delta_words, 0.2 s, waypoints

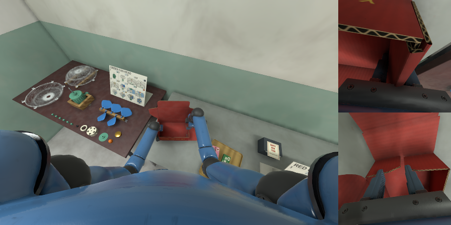R 157 829 409, -12 99 11, -2 11 -99, 45. L -92 891 411, 2 93 38, -100 1 4, 29. Base. Camera 912, 0 84 54, 100 0 0

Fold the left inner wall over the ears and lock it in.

R right 1 down 11 near 2 tipnear 2 close 1 L right 1 down 15 away 1 tipaway 2 tipleft 1 open 11 B500500500
